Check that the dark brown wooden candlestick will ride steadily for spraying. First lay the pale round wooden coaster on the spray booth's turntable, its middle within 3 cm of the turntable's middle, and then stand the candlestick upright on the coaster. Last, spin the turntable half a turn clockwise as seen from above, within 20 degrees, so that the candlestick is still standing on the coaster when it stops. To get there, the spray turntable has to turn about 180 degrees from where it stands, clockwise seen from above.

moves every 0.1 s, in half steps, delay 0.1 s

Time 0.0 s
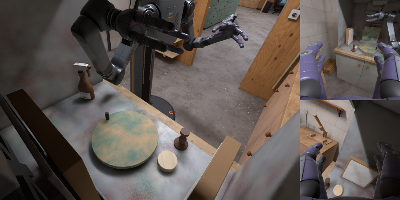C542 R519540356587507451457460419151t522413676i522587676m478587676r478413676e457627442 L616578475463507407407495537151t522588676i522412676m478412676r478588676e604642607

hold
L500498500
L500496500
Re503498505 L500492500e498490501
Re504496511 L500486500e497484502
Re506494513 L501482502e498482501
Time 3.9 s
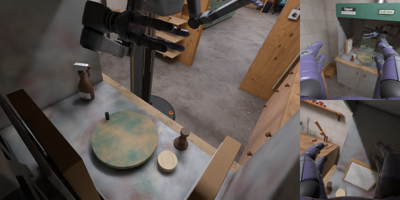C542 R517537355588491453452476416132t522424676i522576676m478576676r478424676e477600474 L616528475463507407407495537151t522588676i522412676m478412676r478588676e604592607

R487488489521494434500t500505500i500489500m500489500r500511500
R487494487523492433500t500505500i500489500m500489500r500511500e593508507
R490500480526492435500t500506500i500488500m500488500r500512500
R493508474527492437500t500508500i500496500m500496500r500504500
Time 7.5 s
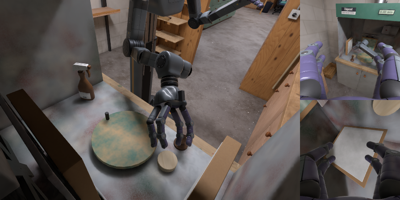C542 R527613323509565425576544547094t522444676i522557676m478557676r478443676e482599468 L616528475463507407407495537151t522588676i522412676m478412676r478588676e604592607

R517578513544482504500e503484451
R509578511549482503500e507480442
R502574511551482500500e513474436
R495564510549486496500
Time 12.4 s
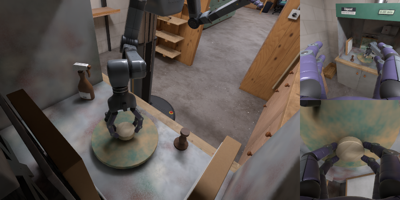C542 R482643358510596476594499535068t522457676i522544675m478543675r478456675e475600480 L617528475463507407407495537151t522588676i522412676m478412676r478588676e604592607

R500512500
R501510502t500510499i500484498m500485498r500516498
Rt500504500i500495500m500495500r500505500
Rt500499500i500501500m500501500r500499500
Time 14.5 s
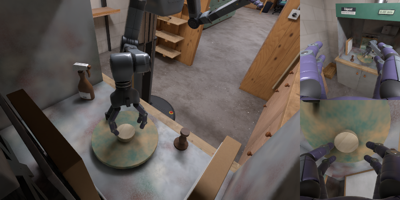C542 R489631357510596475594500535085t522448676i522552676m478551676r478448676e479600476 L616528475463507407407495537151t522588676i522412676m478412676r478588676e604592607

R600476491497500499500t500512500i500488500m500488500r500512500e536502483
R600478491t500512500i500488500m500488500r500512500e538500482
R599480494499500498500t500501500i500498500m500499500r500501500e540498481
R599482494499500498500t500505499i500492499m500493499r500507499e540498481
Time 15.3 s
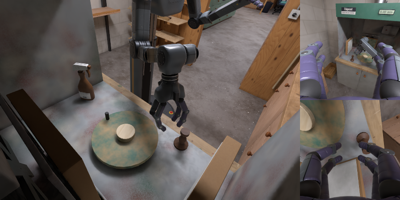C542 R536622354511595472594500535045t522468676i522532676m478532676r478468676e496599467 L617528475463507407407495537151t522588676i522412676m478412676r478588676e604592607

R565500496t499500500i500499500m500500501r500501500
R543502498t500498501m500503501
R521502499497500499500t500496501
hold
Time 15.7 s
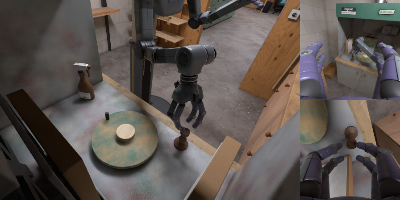C542 R546622353511595471594500535042t522469676i522530676m478531676r478470675e500598465 L617528475463507407407495537151t522588676i522412676m478412676r478588676e604592607

R500500500
hold
R500502500
R499514498
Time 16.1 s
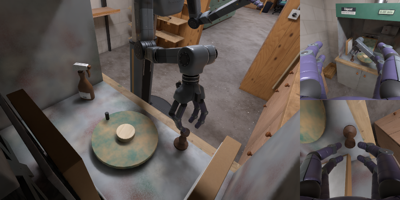C542 R546622353511595471594500535043t522469676i522531676m478531676r478469676e500598465 L616528475463507407407495537151t522588676i522412676m478412676r478588676e604592607

R499528498502500499500
R500538500
R500540500t500504500i500497500m500496500r500503500
R500536500t500505500i500496500m500495500r500504500
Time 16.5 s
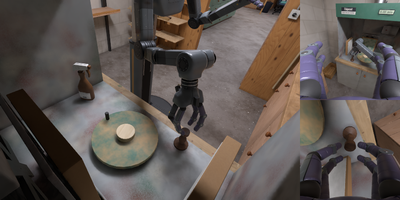C542 R546629353511595472594499535043t522469676i522531676m478531676r478469676e499599466 L617528475463507407407495537151t522588676i522412676m478412676r478588676e604592607

R500526500t500505500i500496500m500495500r500504500
R499514503t500502500i500498500r500502500
Rt500506498i500492498m500491497r500508498
Rt500502500i500498500m500498500r500502500
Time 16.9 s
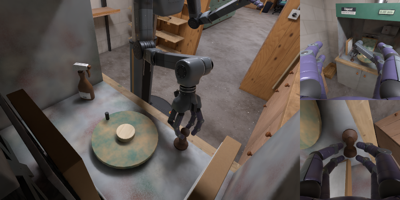C542 R546634353511595472594499535033t522474676i522527676m478526676r478473675e499599467 L617528475463507408407495537151t522588676i522412676m478412676r478588676e604592607

Rt500505499i500494499m500494499r500506499
Rt500503501i500498501m500498501r500502501
Rt500503501i500497501m500497501
Rt500503501i500497501m500497501r500503501
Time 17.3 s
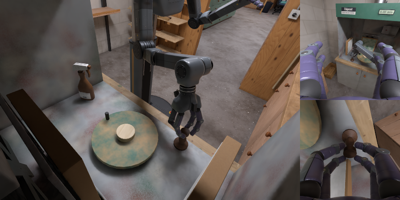C542 R546634353511595472594499535022t522480676i522521675m478520676r478478675e499599467 L617528475463507408407495537151t522588676i522412676m478412676r478588676e604592607

Rt500505500i500496500m500496500r500504500
Rt500501500i500495500m500499500r500504500
Ri500495500r500499500
Rt500505498i500495498m500493497r500505498
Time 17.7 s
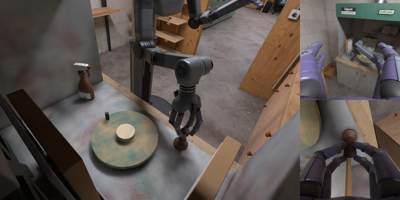C542 R546634353511595472594499535017t522481676i522518676m478520676r478480676e499599467 L617528475463507408407495537151t522588676i522412676m478412676r478588676e604592607

Rt500511496i500489495m500486495r500513495
Rt500514494i500485493m500482493r500518493
Rt500511496
Ri500486494m500483493
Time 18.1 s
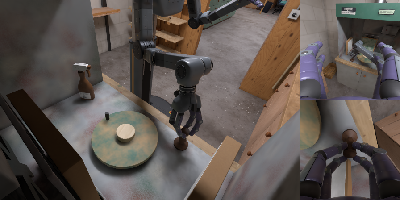C542 R546634353511595472594499535009t523487674i522515674m478517675r478482675e499599467 L617528475463507408407495537151t522588676i522412676m478412676r478588676e604592607

Rt499509496
Ri500486494m500482493r500517493
Rt499509496r500518493
R500496500t499509496i500486494m500481493
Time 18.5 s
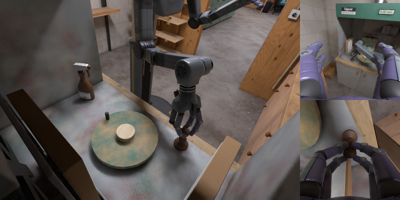C542 R546634353511595472594499535007t523487674i522514674m478517675r478482675e499599467 L617528475463507408407495537151t522588676i522412676m478412676r478588676e604592607

R500480500m500481492r500519493e511498498
R500458500t499510496i500486494
R500432500
R496412500
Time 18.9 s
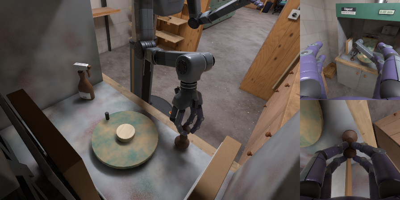C542 R546625353511595471594499535006t523488674i522513674m478517675r478482675e500598466 L617528475463507408407495537151t522588676i522412676m478412676r478588676e604592607

R478410502502502499500
R455424503
R428454504503504501500
R405484506504508502500e475504508
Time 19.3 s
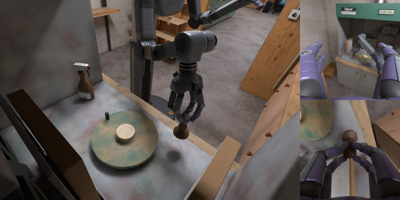C542 R537610354511595472594499533006t523488674i522513674m478517675r478482675e499597462 L617528475463507408407495537151t522588676i522412676m478412676r478588676e604592607

R397498508503508501500e473508517
R396500509503508501500
R397502508503508501500
R397502508504508502500
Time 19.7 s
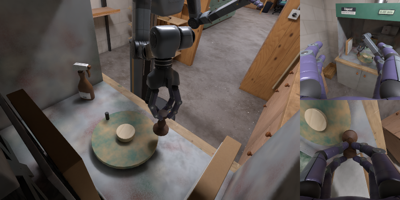C542 R514610355509596473596498528006t523488674i522513674m478517675r478482675e492599466 L617528475463507408407495537151t522588676i522412676m478412676r478588676e604592607

R397500508502508503500
R397502508502508503500
R405508508503508501500e477500512
R414512508503508501500
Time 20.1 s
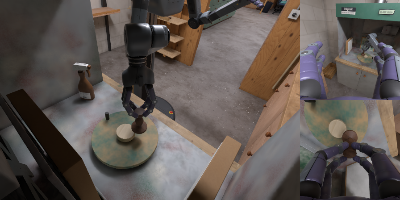C542 R489611357507596475598499521006t523488674i522513674m478517675r478482675e485599468 L616528475463507408407495537151t522588676i522412676m478412676r478588676e604592607

R439518507501506502500
R463520504501504502500
R485512502
hold
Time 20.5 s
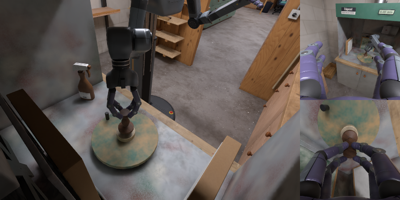C542 R482614358506597475598499519006t523488674i522513674m478517675r478482675e482599470 L616528475463507408407495537151t522588676i522412676m478412676r478588676e604592607

hold
hold
R501514502499500503500
R501526502498500504500
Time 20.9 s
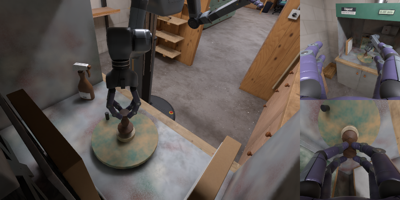C542 R482615358505597475598500519006t523488674i522513674m478517675r478482675e482599471 L617528475463507408407495537151t522588676i522412676m478412676r478588676e604592607

R501524502
R500516500t499509496
R500508500t499502498i500494497m500489495r500511495
Rt499490501i500508501m500503499r500497499
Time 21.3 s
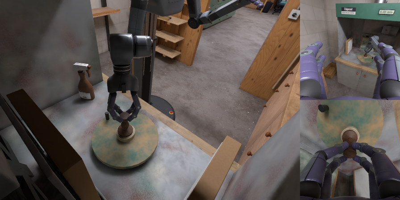C542 R482619358504596474598501519007t523487674i522513674m478517675r478481675e481600473 L617528475463507408407495537151t522588676i522412676m478412676r478588676e604592607

Rt499482501i500517502m500513500r500488500
Rt499482502i500519502m500515501r500487501
Rt500489501i500514501m500512501r500489501
Rt500497501i500505501m500505501r500496501
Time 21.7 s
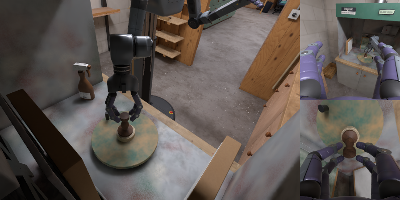C542 R482619358504596474598501519045t522468676i522532676m478531676r478469676e481600473 L617528475463507407407495537151t522588676i522412676m478412676r478588676e604592607

hold
Rt500501500
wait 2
R500482500i500499500m500499500r500501500
R496466505
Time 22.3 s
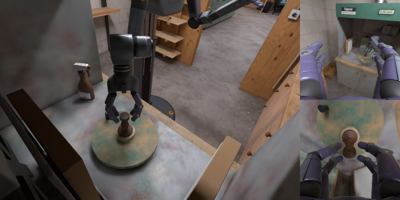C542 R482617358504596474598501519043t522469676i522531676m478532676r478469676e481600473 L617528475463507407407495537151t522588676i522412676m478412676r478588676e604592607

R482464520499502503500
R464474538499502505500t500505500i500495500m500496500r500505500
R449498552499500505500t500503499i500496499m500496499r500504499e486508546
R441520561500500507500t500507498i500490497m500490497r500510497e487510564
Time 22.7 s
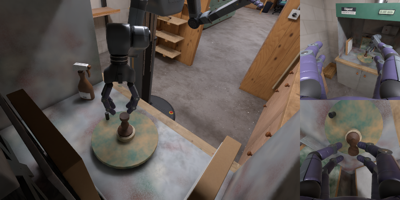C542 R473614367500596473598505518036t522472675i522527676m478528675r478473676e479601478 L617528475463507408407495537151t522588676i522412676m478412676r478588676e604592607

R439534565500502507500t500501500i500498500m500498500r500502500
R440536564500502507500t500504499i500495499m500495499r500505499
R443544560501502509500t500499501i500503501m500502501r500497501
R449554554501502509500i500502501
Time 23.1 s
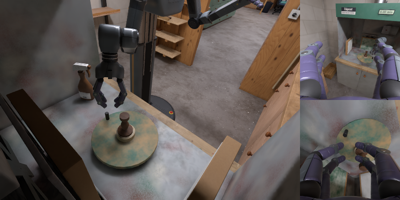C542 R460623381494596473598511517030t522475675i522524675m478524675r478476675e475601495 L617528475463507408407495537151t522588676i522412676m478412676r478588676e604592607

R466566537r500497501
R483572518500500504500m500501501e507496543
R494564506e511498526
R500552500499500503500t500504500i500496500m500497500r500504500
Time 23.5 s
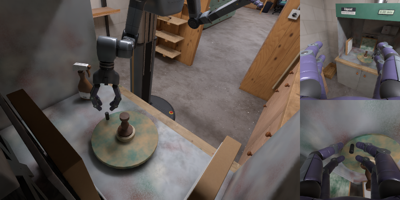C542 R457637385492596473598513517033t522474676i522526676m478526676r478474676e475600505 L617528475463507408407495537151t522588676i522412676m478412676r478588676e604592607

R502540499t500505500i500495500m500495500
R500530500m500495500r500505500
R500516500t500502499i500496499m500496499r500504499
Rt500501500i500499500m500499500r500502500
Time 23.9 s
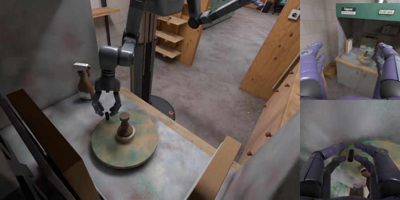C542 R457643385491596473598514517023t522479676i522521676m478521676r478479676e476600507 L616528475463507408407495537151t522588676i522412676m478412676r478588676e604592607

Rt500503500i500495499m500495499r500504499
Rt500502501i500498501m500498501r500502501
Rt500504500i500496500m500496500r500503500
Rt500505500i500496500m500501500r500503500
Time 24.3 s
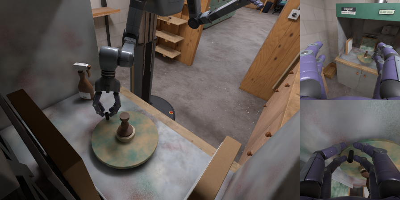C542 R457643384491596472598514517015t522483676i522517676m478518676r478482676e476600507 L617528475463507408407495537151t522588676i522412676m478412676r478588676e604592607

R498500501t500505500i500495500r500504500
Rt500504500i500495500r500504500
Rt500505500i500495500r500499500
Rt500505500i500495500
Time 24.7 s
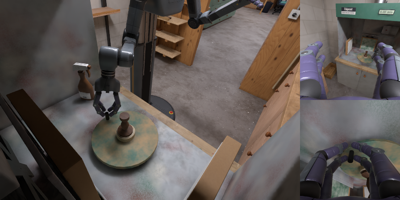C542 R457643385491596472598514517003t522489676i522511676m478520676r478484676e476600507 L616528475463507408407495537151t522588676i522412676m478412676r478588676e604592607

Rt500505500i500495500
Rt500502500i500498500r500501500
Rt500503499i500495498m500494499r500507499
Rt500503500i500497500m500497500r500503500
Rt500501500i500499500m500501500r500501500
Rt500503499i500495498m500497499r500504499
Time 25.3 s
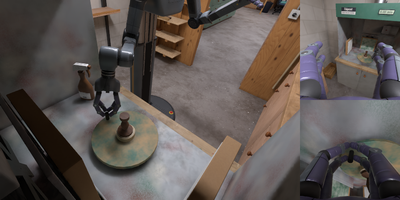C542 R457643385491596472598514517000t522492676i522508676m478518676r478485676e476600507 L617528475463507407407495537151t522588676i522412676m478412676r478588676e604592607

Rt500503498r500504498
Rt500504498i500494497m500495498r500505498
Rm500495499
Ri500494498
R501500502
R505500504501502497500i500495498
R510500508500506496500
R518500515499510491500t500503499
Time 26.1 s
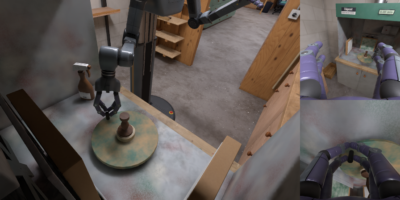C542 R458643385492596473598512515000t522492676i522508676m478518676r478485676e477600508 L616528475463507408407495537151t522588676i522412676m478412676r478588676e604592607

R528500523500514488500
R540500527501520486500
R551500530501526483500t500503498
R560500527501528483500i500496498e533498524
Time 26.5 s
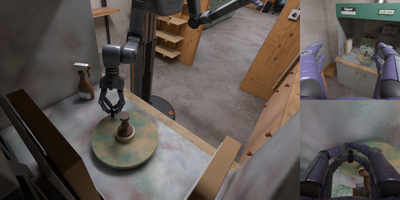C542 R466643391499596473600501499000t522492676i522508676m478518676r478485676e485601512 L616528475463507407407495537151t522588676i522412676m478412676r478588676e604592607

R565500522501530483500e504494526
R566498516503530482500e488494519
R568498508504528484500e485496509
R570500500504528484500t500502499e483498499
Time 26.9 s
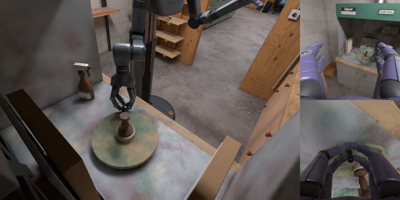C542 R481642395504597475597489477000t522492675i522508676m478518676r478484676e485599517 L616528475463507408407495537151t522588676i522412676m478412676r478588676e604592607

R570500493504530484500e503504489
R569498487505530485500e521508480
R568498480505530485500e515508475
R563498473504530488500e521508469
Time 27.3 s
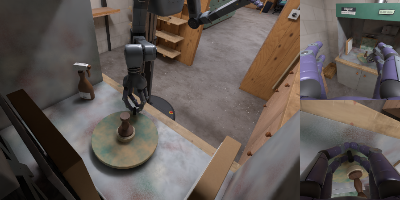C542 R496642393509597476587480454000t522492676i522508676m478518676r478485676e487601513 L617528475463507407407495537151t522588676i522412676m478412676r478588676e604592607

R559498467503530489500
R558498460503530489500
R555498455503530489500
R548498448501530490500
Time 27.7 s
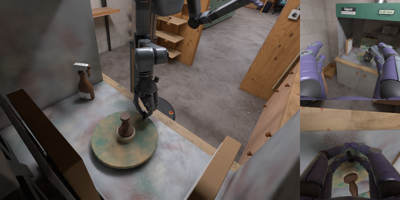C542 R509642384512597476572475435000t522492676i522508676m478518676r478485676e497602504 L616528475463507407407495537151t522588676i522412676m478412676r478588676e604592607

R541500445501530490500i500497498
R535500442500530493500
R530498438500532493500
R524498434500532493500
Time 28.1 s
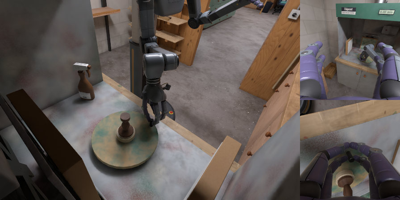C542 R517641371512596475552473419000t522492675i522508675m478519676r478485676e506602492 L616528475463507407407495537151t522588676i522412676m478412676r478588676e604592607

R517498431499530494500
R510500431497530495500
R504500432497532495500
R495498433497532495500
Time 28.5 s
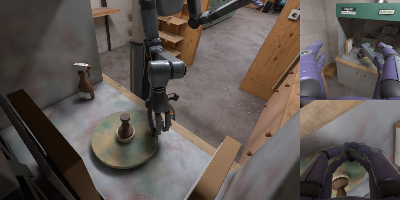C542 R519641354509595472527470408000t522492675i522508675m478519676r478484676e513600479 L617528475463507407407495537151t522588676i522412676m478412676r478588676e604592607

R489498435497530495500
R481498437496530498500
R477500442496528498500
R477500453496524498500
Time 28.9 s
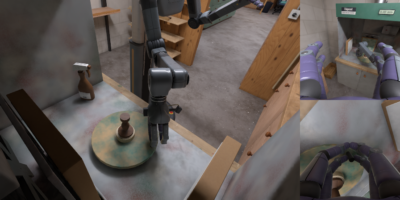C542 R516641342505595469508469405000t522492675i522508675m478519676r478485676e515597468 L617528475463507407407495537151t522588676i522412676m478412676r478588676e604592607

R479498466497518499500
R487498478497512499500t500502499
R490498487497508499500
hold
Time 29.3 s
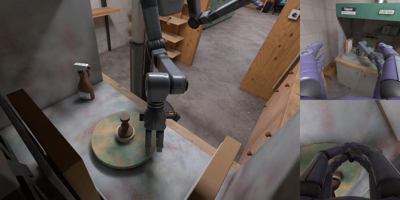C542 R512641336503595468497468405000t522492675i522508675m478519676r478484676e516595463 L617528475463507407407495537151t522588676i522412676m478412676r478588676e604592607

R499500498
R500500500500500500500
hold
Ri500497499m500495498
Rt500496500i500503500m500498499r500501499
Rt500487500i500513501m500503499r500495500
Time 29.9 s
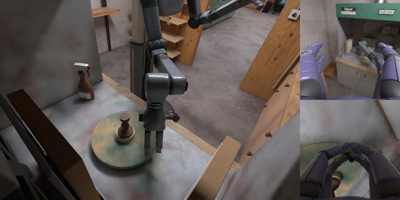C542 R512641336503595468497468405000t522492675i522508675m478519676r478485676e516595463 L617528475463507408407495537151t522588676i522412676m478412676r478588676e604592607

Rt500481501i500519501m500507500r500490501
Rm500507500r500490501
Rt500493500
Rm500502500
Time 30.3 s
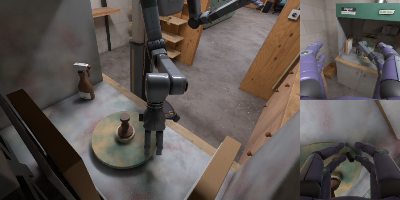C542 R512641336503595468497468405035t522473676i522527676m478526676r478474676e516595463 L617528475463507408407495537151t522588676i522412676m478412676r478588676e604592607

hold
R500496500
R500480500t500501500i500499500
R501460502
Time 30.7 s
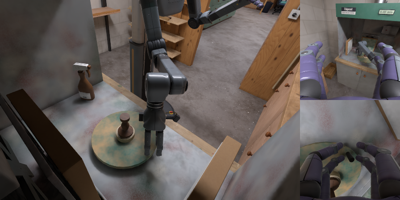C542 R512639336503595468497468405035t522473676i522527676m478526676r478473676e516595463 L617528475463507408407495537151t522588676i522412676m478412676r478588676e604592607

R505438504
R513422513t500496501i500504500m500504500r500496500
R529424532t500487501i500513500m500513500r500487500
R544434550t500488500
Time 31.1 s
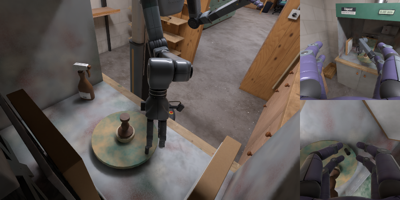C542 R515624340503594467497467406044t522468677i522531676m478531676r478469677e519594463 L616528475463507408407495537151t522588676i522412676m478412676r478588676e604592607

R553444561
R557448564r500497499
R555454560
R549458554
